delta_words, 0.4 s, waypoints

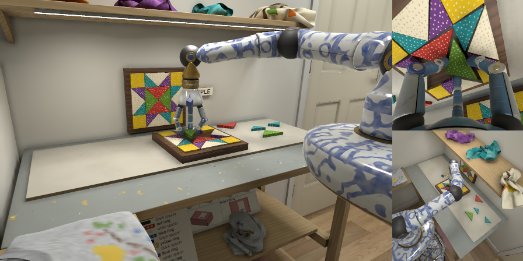R -18 273 907, 0 100 0, -87 0 50, 42, tips 0 -28 147, 25 15 147, -25 14 147. Base. Camera 339, 0 29 96, 100 -2 0

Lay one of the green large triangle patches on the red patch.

R right 2 down 6 tipaway 0 close 14t500503500i495496498m505498499 B500500500
